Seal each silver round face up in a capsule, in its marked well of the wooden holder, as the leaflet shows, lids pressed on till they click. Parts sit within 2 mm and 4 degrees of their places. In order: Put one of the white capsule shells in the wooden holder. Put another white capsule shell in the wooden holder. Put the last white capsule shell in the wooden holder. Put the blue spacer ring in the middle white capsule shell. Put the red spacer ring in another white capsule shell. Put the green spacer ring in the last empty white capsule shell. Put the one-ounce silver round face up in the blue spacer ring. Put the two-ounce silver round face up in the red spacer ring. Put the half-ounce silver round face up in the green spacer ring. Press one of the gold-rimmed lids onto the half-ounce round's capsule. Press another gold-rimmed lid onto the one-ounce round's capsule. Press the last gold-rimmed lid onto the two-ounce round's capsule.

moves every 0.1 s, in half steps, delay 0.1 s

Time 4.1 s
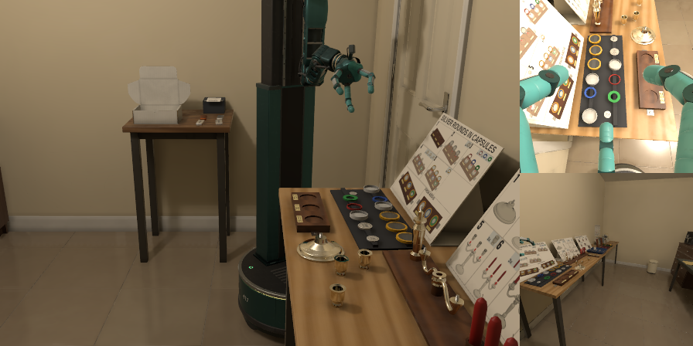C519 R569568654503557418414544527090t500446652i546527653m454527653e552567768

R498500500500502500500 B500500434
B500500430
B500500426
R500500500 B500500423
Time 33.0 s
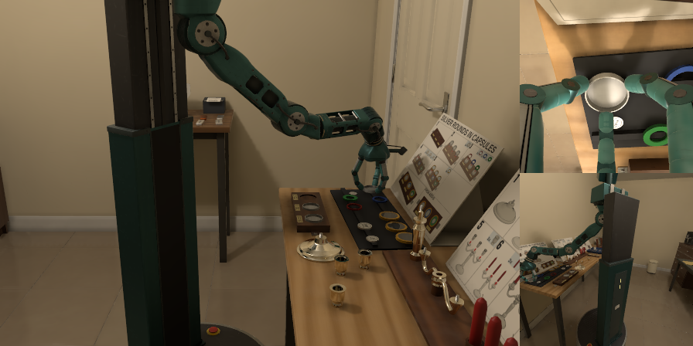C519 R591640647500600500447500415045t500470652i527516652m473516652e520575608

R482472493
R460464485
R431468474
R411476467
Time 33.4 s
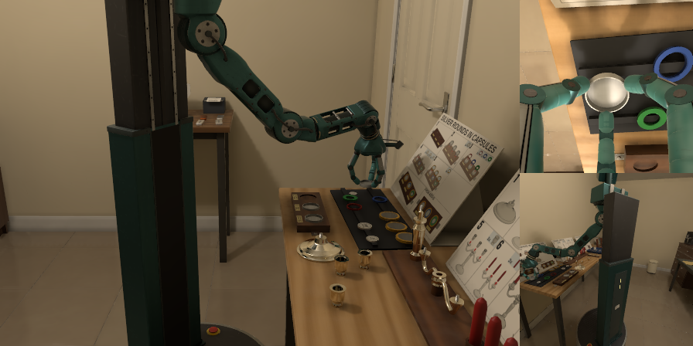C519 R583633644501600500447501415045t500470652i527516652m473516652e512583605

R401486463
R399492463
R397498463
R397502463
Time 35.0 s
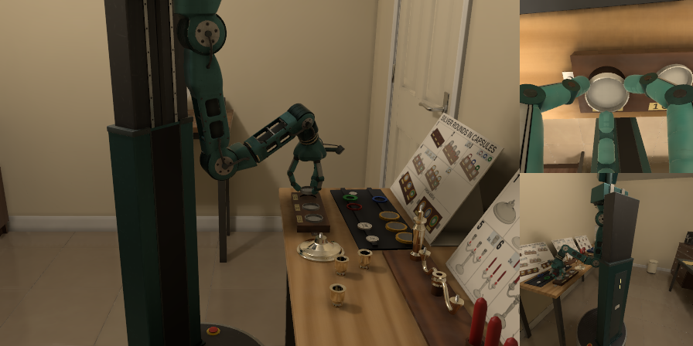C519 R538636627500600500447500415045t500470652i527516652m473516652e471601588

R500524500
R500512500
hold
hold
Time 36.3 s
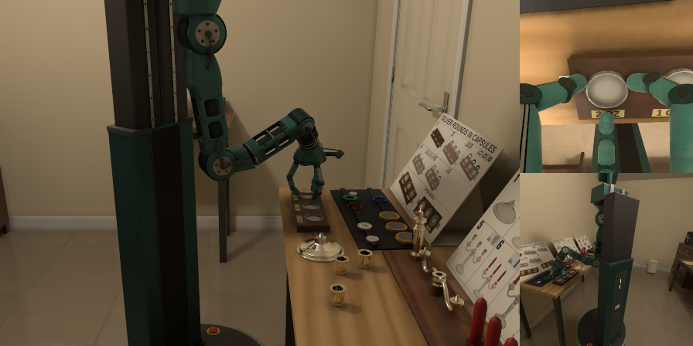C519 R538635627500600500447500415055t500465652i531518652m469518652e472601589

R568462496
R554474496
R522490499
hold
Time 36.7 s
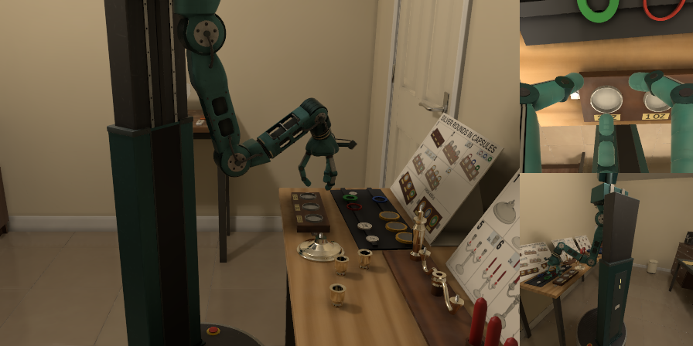C519 R548629626500600500447500415057t500463652i532518652m468519652e482599592

hold
hold
hold
Rt500497501i502501501m498501501
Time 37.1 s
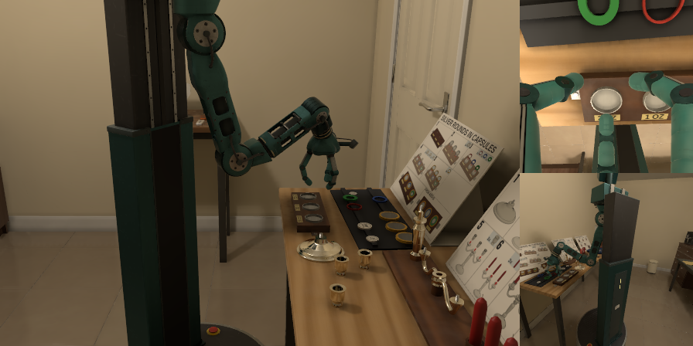C519 R548629626500600500447500415057t500463652i532518652m468519652e482599592

Rt500486503i512507503m488507503
Rt500469503i526515503m474515503
Rt500462500i534520500m466520500
Rt500469497i529517497m472516497
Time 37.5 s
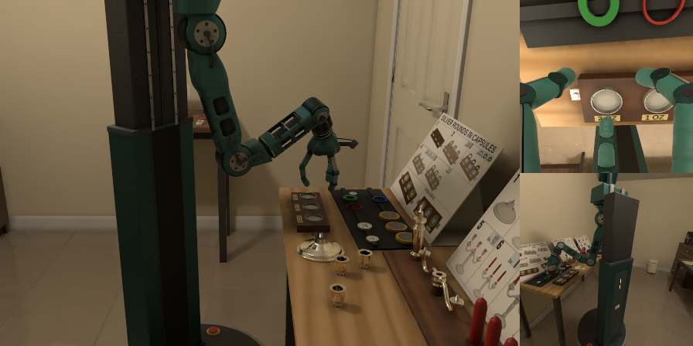C519 R548629626500600500447500415101t500440656i550529656m449529656e482599592

hold
Rt500493498
Ri502501499
R500500500
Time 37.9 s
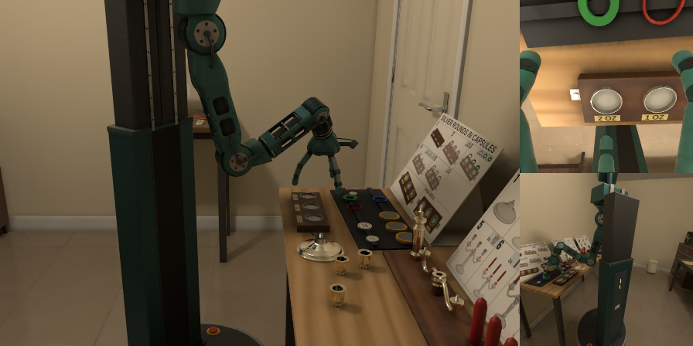C519 R548629626500600500447500415148t500416653i573542653m428542653e482599592

R502500500t500505500i498499500m501499500
R524504499t500513500i493496500m506496500
R550508499t500512500i490494500m510494500
R576514498t500509500i491495500m509495500
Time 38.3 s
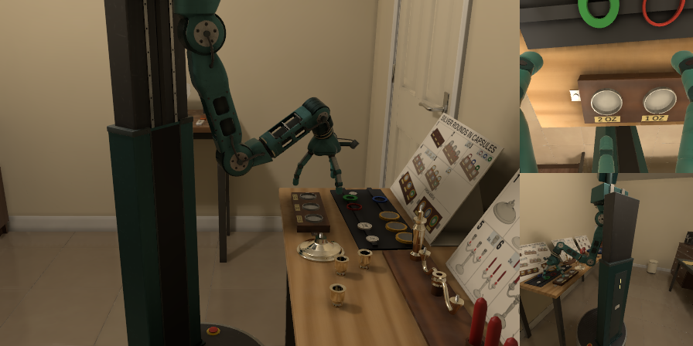C519 R551630626500600500447500415138t500425653i568539653m432539653e486598592

R592516497t500506500i491495500m509495500
R600516495t500505500i491495500m509495500
R602516495t500505500i491495500m509495500
R602516495t500506500i491495500m509495500
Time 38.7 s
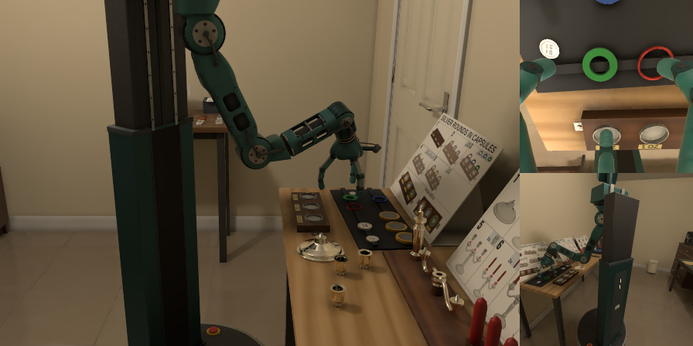C519 R570633626499600500447500415114t500434653i556532653m444532653e502592595

R600514497t500507500i491495500m509495500
R586510497t500507500i491495500m509495500
R566506498t500507500i490494500m510494500
R536502499t500508500i490494497m510494497
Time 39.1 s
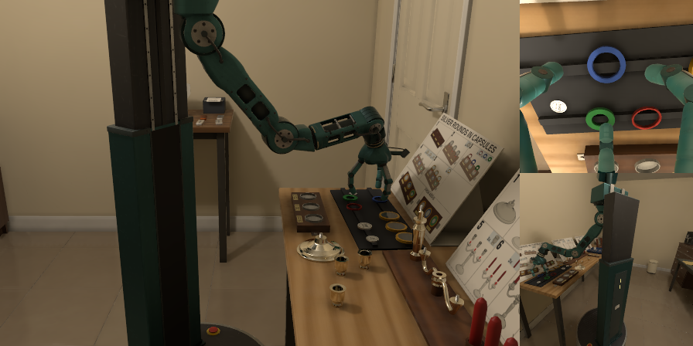C519 R590636625499600500447499415091t500442653i545526653m455526653e518581596

R512500500t500508500i490494492m510494491
Rt500508500i490494487m510494487
Rt500511494i491495487m508495487
Rt500512490i497498493m503498493
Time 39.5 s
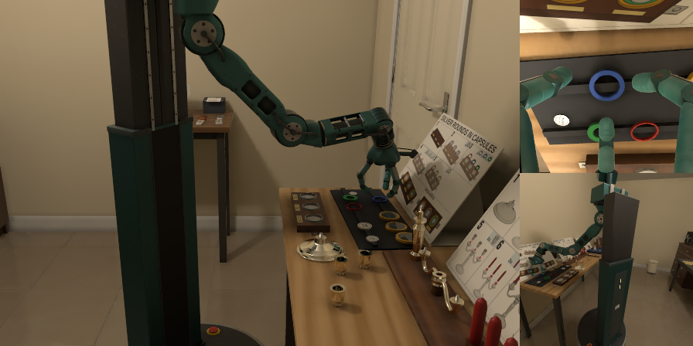C519 R593636625500600500447500415063t500453652i531518642m469518642e519580597

Rt500511487i498499496m502499496
Rt500509492i498499498m502499498
Rt500504501i495497497m505497497
Rt500498503i499500500m500500501
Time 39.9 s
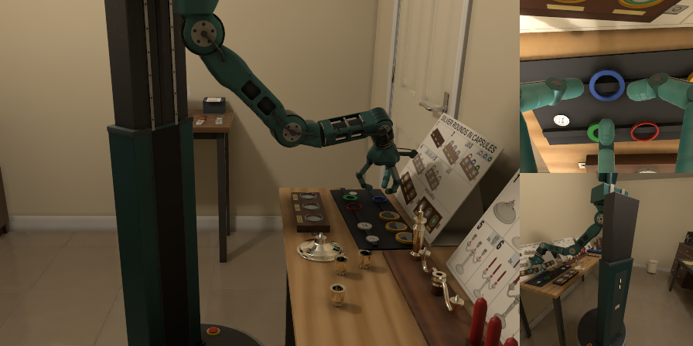C519 R593636625500600500447500415047t500467640i527516636m473516636e519580597

Rt500500497i501501501m499501501
Rt500501497i500500501m500500501
Rt500502496i501501500m499501500
R500506500
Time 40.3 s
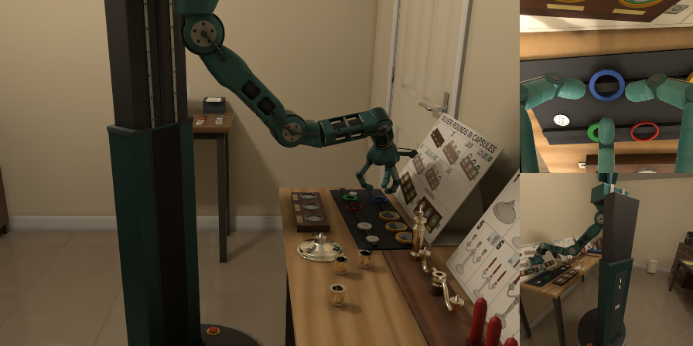C519 R593636625500600500447500415046t500467639i526515636m474515636e519580597

R500522500t500501498
R502534498
R502538498
R500530500
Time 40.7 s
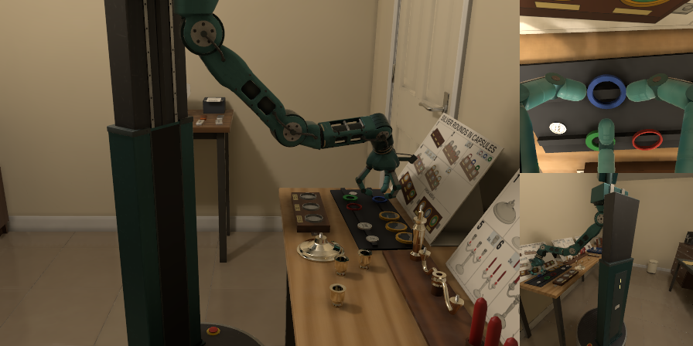C519 R593642625500600500447500415047t500468637i527516636m472516636e519580596

R500516500
hold
hold
Ri499499500m501499500
Rt500506499i494497500m506496500
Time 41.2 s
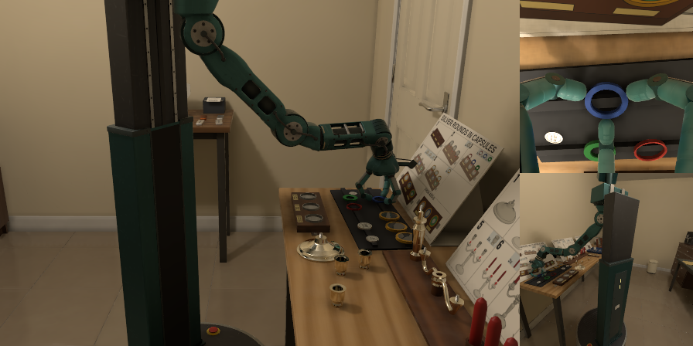C519 R593644625500600500447500415047t500468637i527516636m472516636e519580596

Rt500507500i494496500
Rt500502499i496498499m504498499
Rt500502498i495497497m505497497
R500496500i496498497
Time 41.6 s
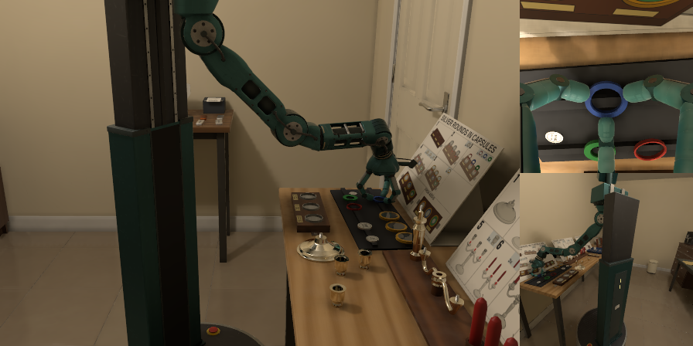C519 R593644625500600500447500415039t500472637i524514636m476514637e519580596

R498488500m504498498
R488476496
R472468491
R447468482
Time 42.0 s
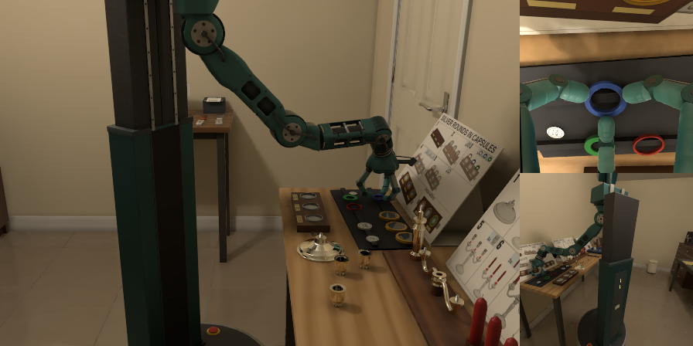C519 R591641624500600500447500415039t500471636i524514636m476514636e516582596

R425474474
R415484470
R413490471
R411494469
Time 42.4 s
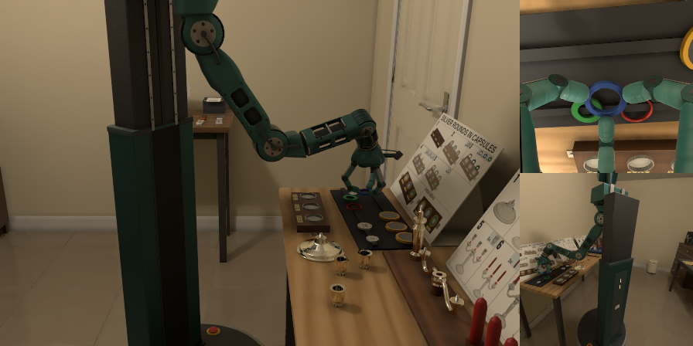C519 R576636619501600500447501415039t500471636i524514636m476514636e501593592

R411498469
R411502469
R413504471
R413506471
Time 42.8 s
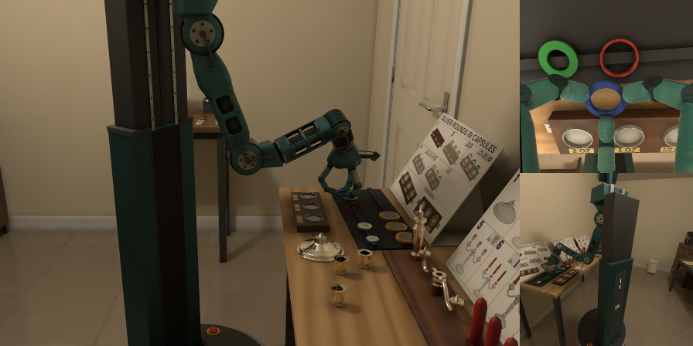C519 R557635612501600500447501415039t500471636i524514636m476514636e483599588

R413506471498502502500
R425506474
R443506480
R468504489
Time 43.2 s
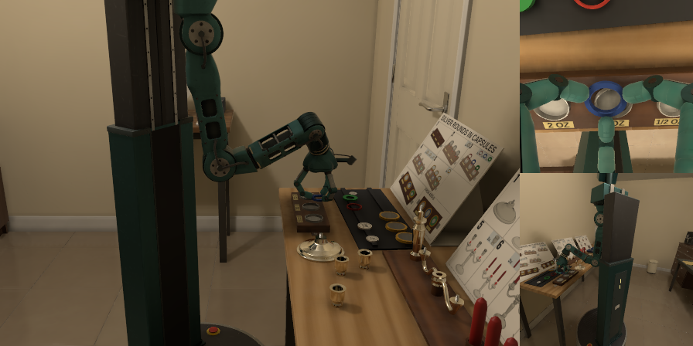C519 R540636606501600500447500415039t500471636i524514636m476514636e468602585

R488502496
hold
hold
R500512498
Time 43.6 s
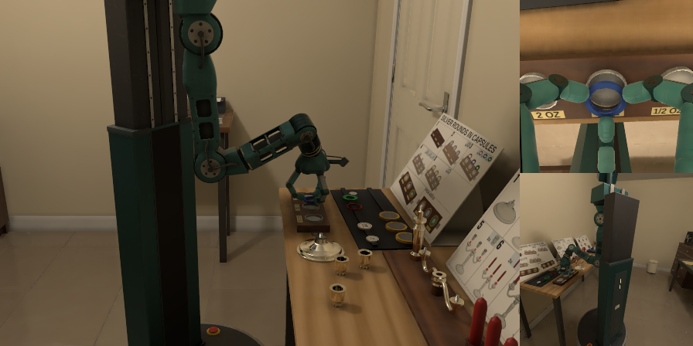C519 R538637605500600500447500415039t500471636i524514636m476514636e466602585

R500522498
R500522498
R500516500
R500508500
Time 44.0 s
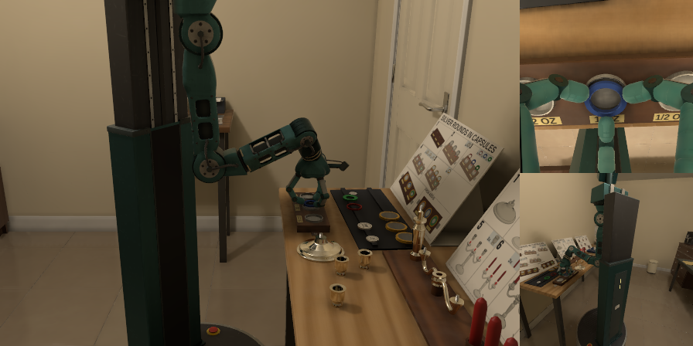C519 R538640605500600499447499415039t500471636i524514636m476514636e465602585

Ri497497499m503497498
hold
R500500500
Rt500502499i498498499m502498498
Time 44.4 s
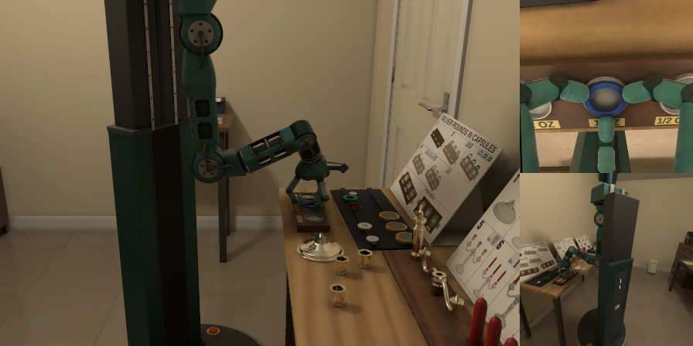C519 R538641605500600499447500415039t500471636i524514636m476514636e465602585

Rt500501500i499499500m501499500
Rt500499500i501500500m499500500
Rt500498500i501501500m499501500
Rt500497500i502501500m498501500
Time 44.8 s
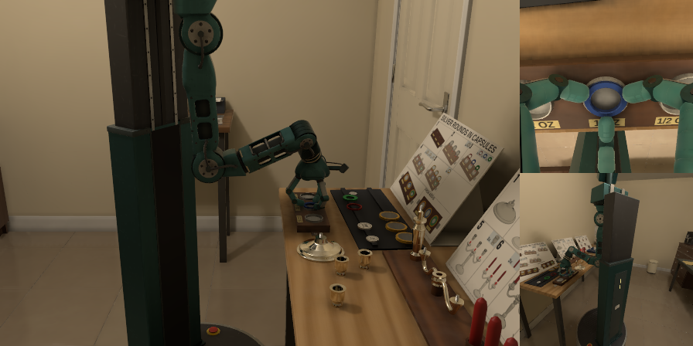C519 R538641605500600499447500415040t500471636i524514636m476514636e465602585

Ri503502500m497502500
hold
hold
hold
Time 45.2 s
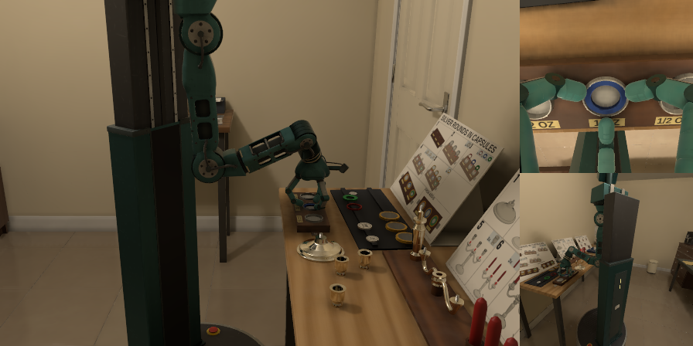C519 R538641605500600499447500415046t500468636i527516636m473516636e465602585

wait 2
R500494500
R500488500
R500480500
R504474500
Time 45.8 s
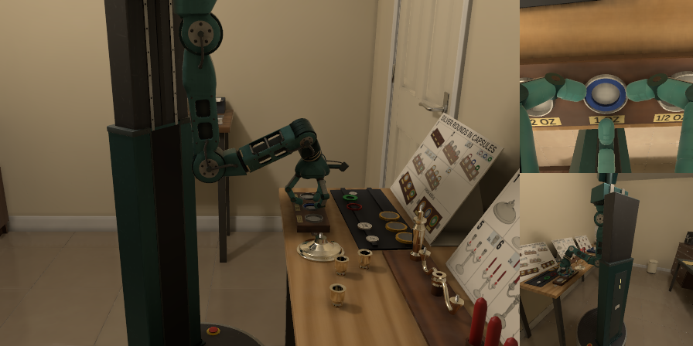C519 R538639605500600500447500415046t500468636i527516636m473516636e466602585

R524476503
R550484507
R576496512
R592504513
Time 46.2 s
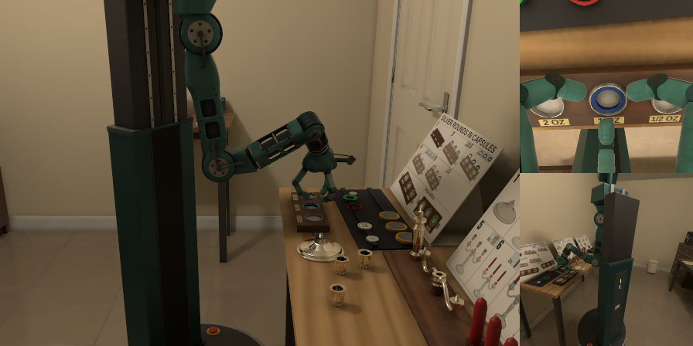C519 R547635606500600499447500415046t500468636i527516636m473516636e476601586

R598512513
R596518513
R578520512
R556518508
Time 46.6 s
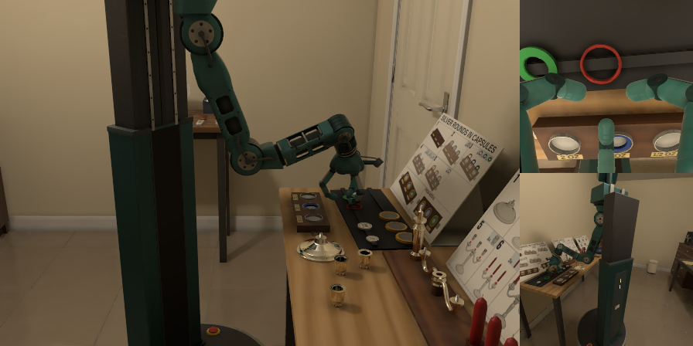C519 R567639609499600499447499415046t500468636i527516636m473516636e494596588

R530512505
hold
hold
hold
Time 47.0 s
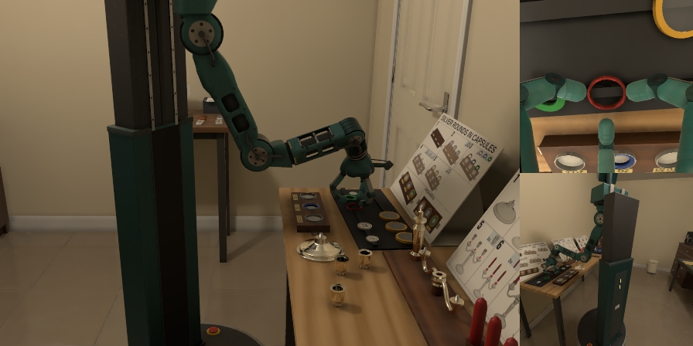C519 R571640610500600499447499415046t500468636i527516636m473516636e497595589

hold
R500516498502500500500
R500528500
R500522500
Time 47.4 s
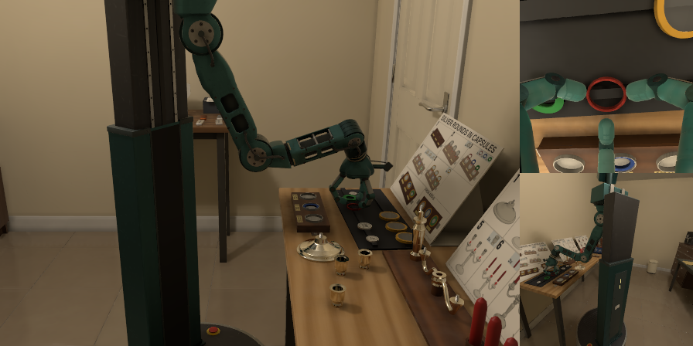C519 R570643610500600500447500415046t500468636i527516636m473516636e496595588

hold
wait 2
Rt500504500i495497500m505497500
Rt500510500i491495500m509495500
Rt500500499i498499499m502499499
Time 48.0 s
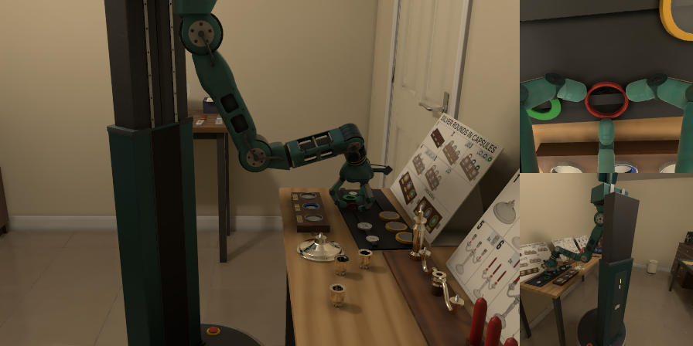C519 R571644610500600500447500415041t500471636i525514637m475514636e496595588

Rt500502498i496497497m504497497
R500500500
R500490500t500503499i495497498m505497498
R494478502
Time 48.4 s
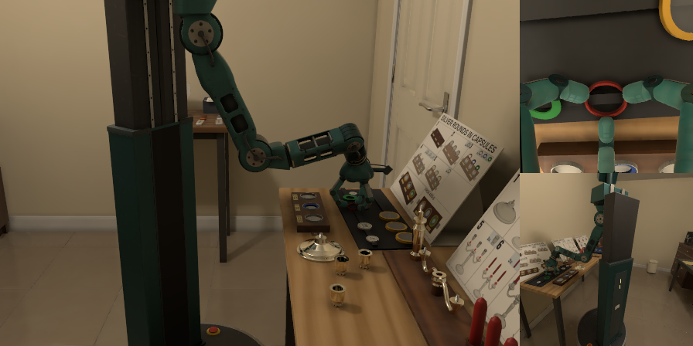C519 R570644610500600500447500415039t500472636i524514636m476514636e496595588

R482466509
R463466519
R441470530
R425480538
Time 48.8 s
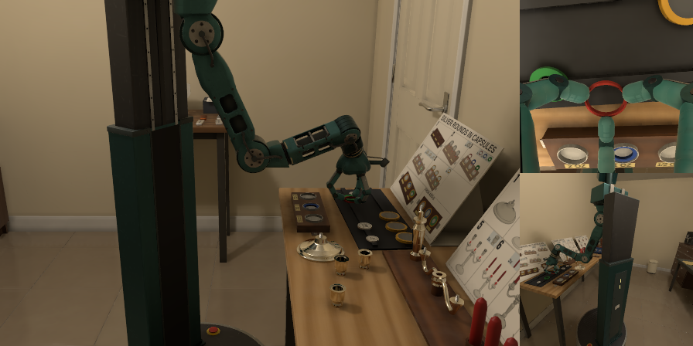C519 R565637613500600500447500415039t500472636i524514636m476514636e491597589

R421490540
R421500540
R421504540
R429506536
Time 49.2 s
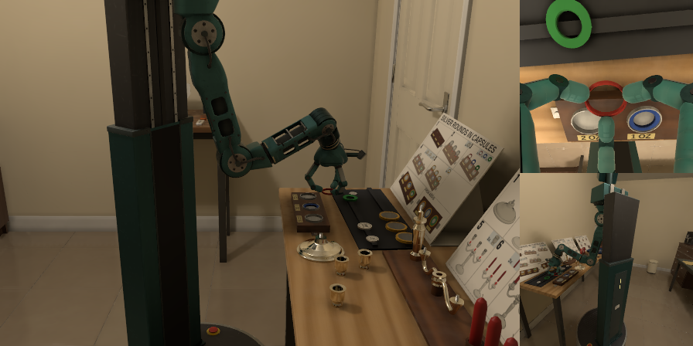C519 R548635621500600500447500415039t500472636i524514636m476514636e477601589

R443506530
R463506519
hold
hold
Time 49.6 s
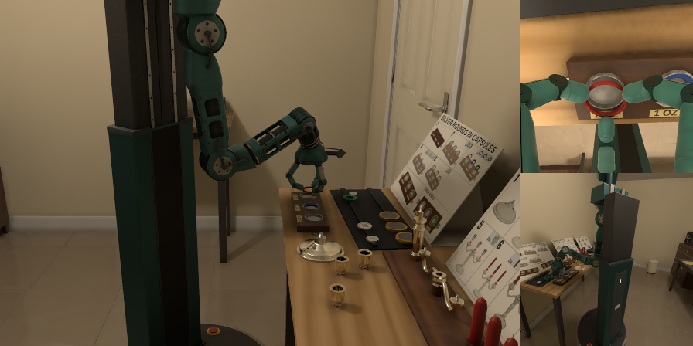C519 R538637626500600500447500415039t500472636i524514636m476514636e470601588

hold
R500500500
R498502500
R498512500
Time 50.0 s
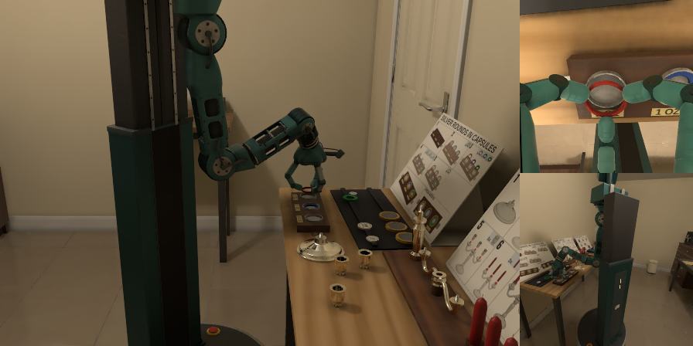C519 R538637626500600500447500415039t500472636i524514636m476514636e471601588

R498522500
R500522500
R500516500
hold
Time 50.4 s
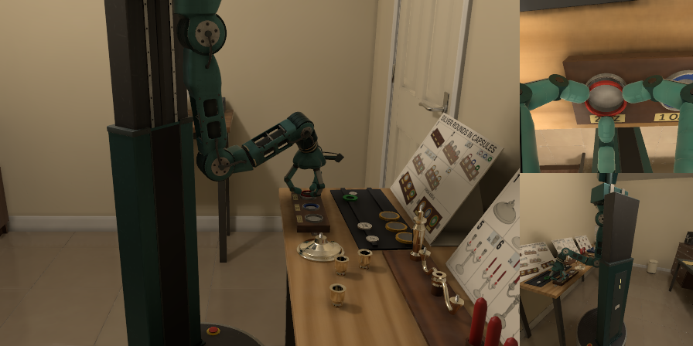C519 R537641626500600500447500415039t500472636i524514636m476514636e469602588

hold
hold
Rt500502500i497499499m502499499
Rt500501500i499500500m501500500
Rt500499500i501501500m499501500
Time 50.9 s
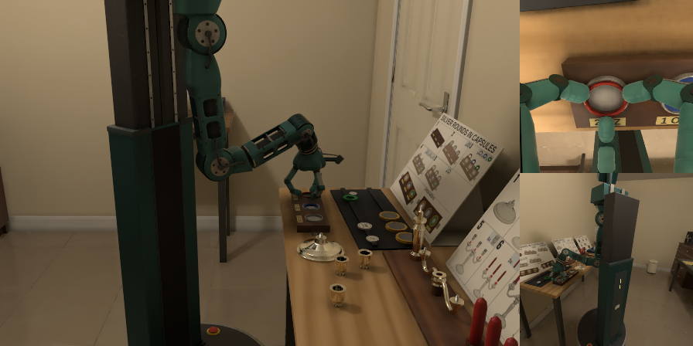C519 R537641627500600500447500415039t500472636i524514636m476514636e469602588

Rt500498500i502501500m498501500
Rt500497500i503502500m497502500
Ri503502500
Rt500498500
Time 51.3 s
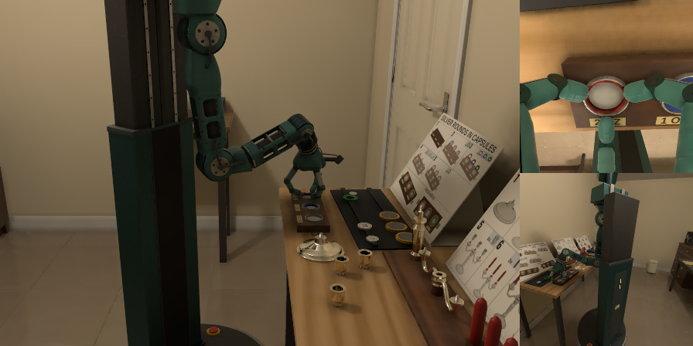C519 R537641626500600500447500415044t500469636i526515637m474515636e469602588

hold
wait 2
R500498500
R500494500
R500484500
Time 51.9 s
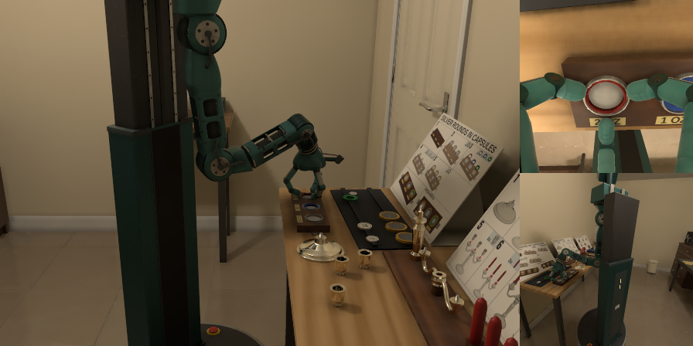C519 R537641626500600500447500415047t500468636i528516637m473516637e469602588

R500474500
R514472500
R536480501
R564490502500504500500
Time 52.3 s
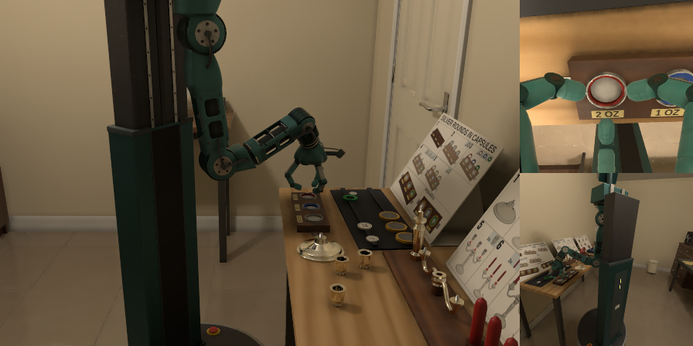C519 R541636627500600500447500415047t500468636i528516637m473516637e474601589

R586500503500506500500
R598510503500506500500
R600518503500504500500
R588520503500504500500
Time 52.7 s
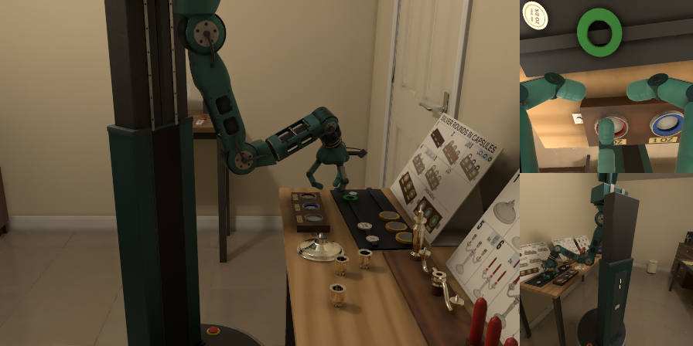C519 R560637627499600500443500418047t500468636i528516637m473516637e490597593

R568520502500504498500
R544514501500504498500
R518506501
hold
